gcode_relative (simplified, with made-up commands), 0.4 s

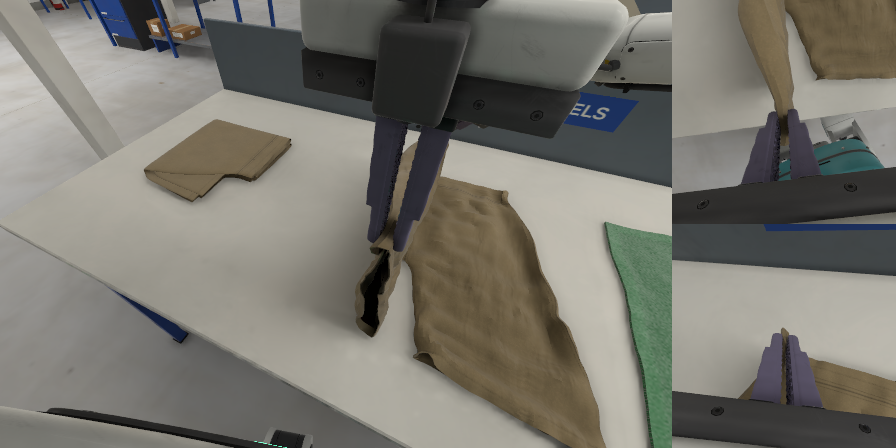R 706 -134 953, 64 25 -73, -6 -93 -37, 6. L 309 -12 1060, -1 1 -100, -28 -96 0, 10. Base. Head 9 49. Camera 147 12 1246, 65 10 -75, 15 -99 0

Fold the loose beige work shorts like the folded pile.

T1 G91 G1 X-5.9 Y-20.3 Z1.6 A2.3 B0.1 C-2.1 S7.3
T2 G91 G1 X-8.1 Y-32.1 Z3.2 A0.0 B0.0 C0.0 S7.0
